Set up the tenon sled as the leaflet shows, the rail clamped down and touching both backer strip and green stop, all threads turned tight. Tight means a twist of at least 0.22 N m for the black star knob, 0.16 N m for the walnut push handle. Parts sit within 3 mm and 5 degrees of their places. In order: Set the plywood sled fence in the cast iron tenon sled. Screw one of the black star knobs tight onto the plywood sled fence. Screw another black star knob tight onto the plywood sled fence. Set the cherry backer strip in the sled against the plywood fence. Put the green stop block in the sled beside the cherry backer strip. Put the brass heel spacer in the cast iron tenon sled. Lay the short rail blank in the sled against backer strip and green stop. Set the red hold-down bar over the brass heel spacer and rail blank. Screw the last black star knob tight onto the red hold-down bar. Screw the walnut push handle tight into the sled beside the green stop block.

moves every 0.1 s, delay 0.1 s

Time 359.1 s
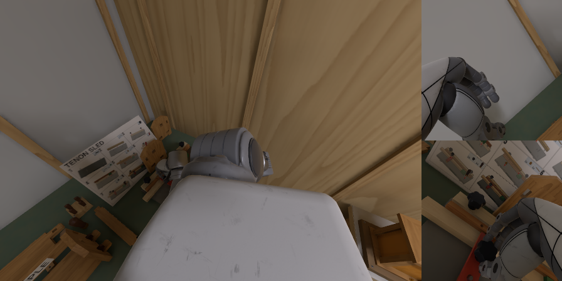C546 R436672347500600500423500564025t515529634i526572635m506568635r489547560e543632326 L333597225471591528566541437032t515473634i525425635m507426635r489425631e406593123 E419546

R501499495500554500500t503532488
R500499495501545499500t503531489
R500499495500536499500t503531488e457519471
R500499496500527499500t503532488i497481494m500485493e469509493
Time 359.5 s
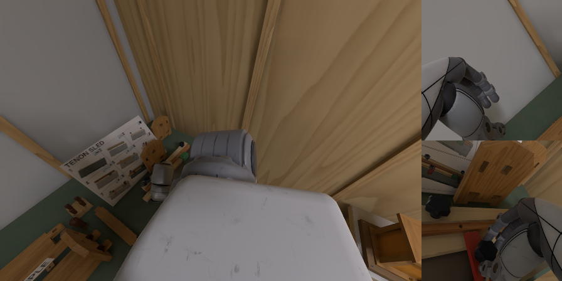C546 R436672346499600500480500598025t515530634i526573635m506569635r489547560e525645305 L333598225471591528566541437032t515473634i525425635m507426635r489425631e406593124 E419546

R500499497500519499500t503532488i497480494e476506498
R500499497500511499500t503533487m500484492
Rt503533487
Rt503532488m500484493
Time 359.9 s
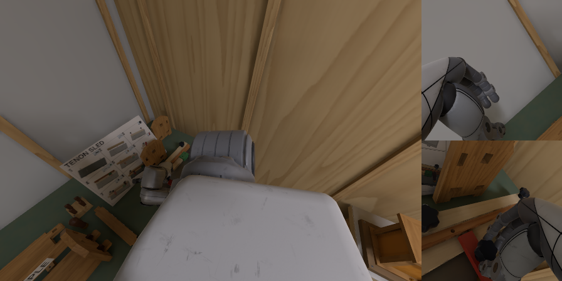C546 R436672346500600500499500600025t515530634i527573636m506569635r489547560e519647304 L333597225471591528566541437032t515473634i525425635m507426635r489425631e406593123 E419546

Rt503532488i496479493
Rt502526491i497483495m500487495
Rt501510497i499493498m500495498
Rt500499500i501500500m499500500
Ri500501500m500501500
Rt500499500
Rt500499500i499500500
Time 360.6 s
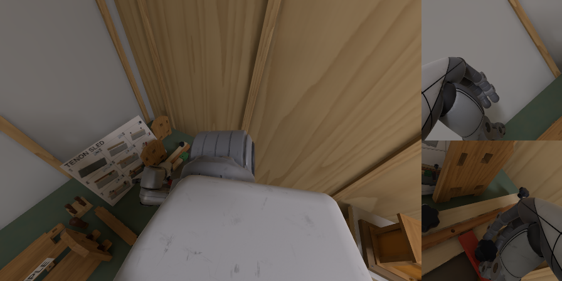C546 R436672346501600500499500600029t515529634i527576636m506572635r489547560e519647304 L333597225471591528566541437032t515473634i525425635m507426635r489425631e406593124 E419546

Rt500498500i500501500m500501500
Rt499494500i499505499m500506499r500499503
Rt499493500i499507499m501510499r500498506
Rm501510499r500497507
Ri499501500m501504500r500498507
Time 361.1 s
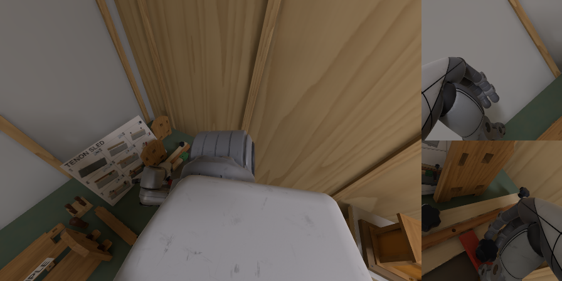C546 R436672346501600500499500600039t514524634i526581635m506578635r489545563e519647304 L333597225471591528566541437032t515473634i525425635m507426635r489425631e406593124 E419546

Ri499498501m500500501r500499505
R501499501500499501500i500497500m500498501r500500504
R501499501500489501500i500498500
R501499501500476500500
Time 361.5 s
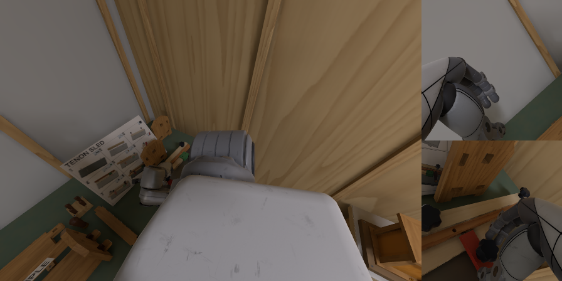C546 R436671346500600500496500600044t514521634i526581635m507581635r489543571e522646306 L333597225471591528566541437032t515473634i525425635m507426635r489425631e406593124 E419546

R502500502500462500500e541479539
R502500502500452500500
R502499502499446501500e550455564
R501499502499445501500
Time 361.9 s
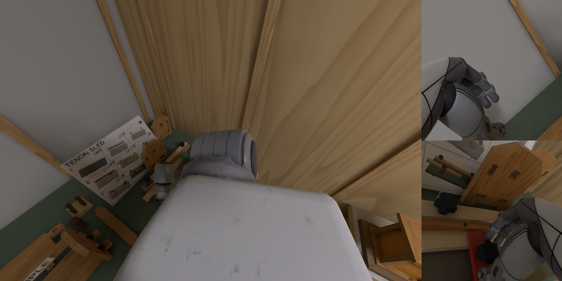C546 R436672347502600501450500586043t514521634i526580635m507581635r489543571e535639319 L333597226471591528566541437032t515473634i525425635m507426635r489425631e406593124 E419546

R501499501499445501500
R500499500498445501500e513424581
R500498499498445501500
R500498499498446501500
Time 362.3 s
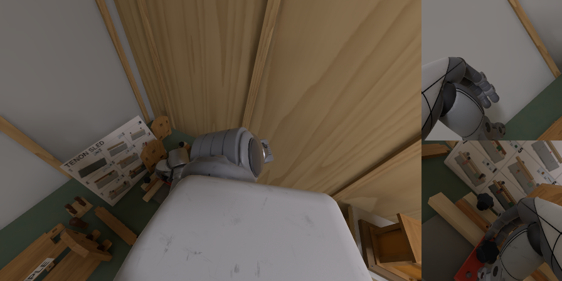C546 R435672347502600502401501513043t514521634i526580635m507581635r489543571e545604359 L333598225470591528566541437032t515473634i525425635m507426635r489425631e406593124 E419546

R499498499498452501500
R500498500498460501500
R500498501498464500500e433426539
R501497503499468500500e438442525
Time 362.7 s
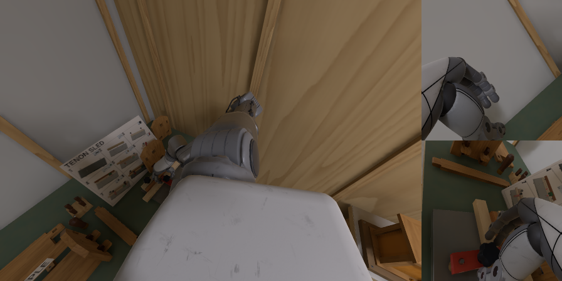C546 R435673345500600501414501448043t514521634i526580635m507581635r489543571e522571381 L333598225470591528566541437032t515473634i525425635m507426635r489425631e406593123 E419546

R501496504500472500500e452463513
R502497501500473499500e469485506
R501497497499472499500e484509501
R500497496499463499500
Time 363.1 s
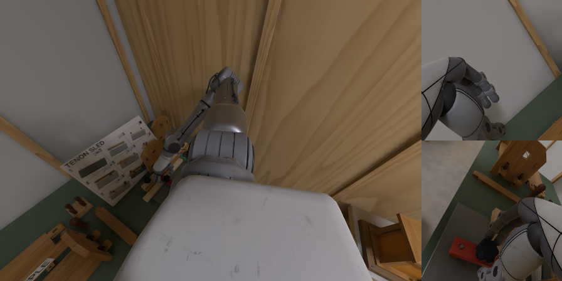C546 R435672347500600502443501418043t514521634i526580635m507581635r489543571e509563385 L333597225471591528566541437032t515473634i525425635m507426635r489425631e407593123 E419546

R500497496499453499500
R499498497499446499500
R499499497499445499500
R499498497500445499500
